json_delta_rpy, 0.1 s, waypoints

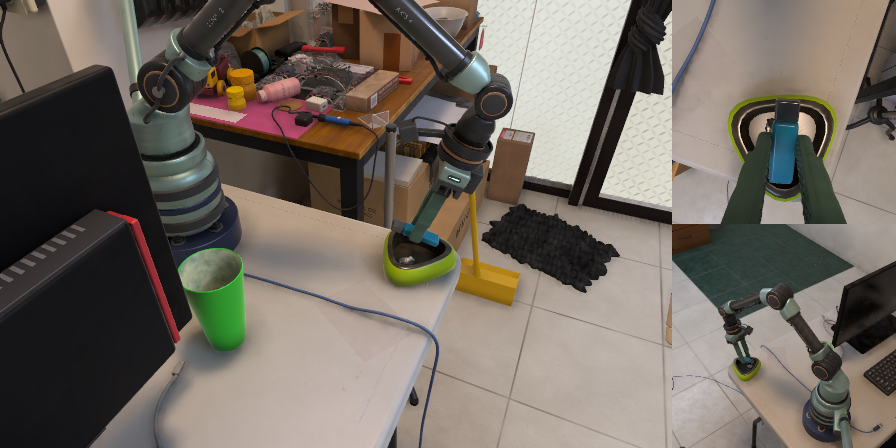R 344 -197 72, -29 17 -94, 50 87 0, 21. Camera 54 -721 541, 23 76 -61, 95 -31 -4

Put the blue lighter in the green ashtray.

{"arm": {"position": {"x": 0.0, "y": -0.1, "z": -4.0}, "rotation": {"roll": -0.4, "pitch": -0.5, "yaw": -0.1}, "grip": 0.20}}
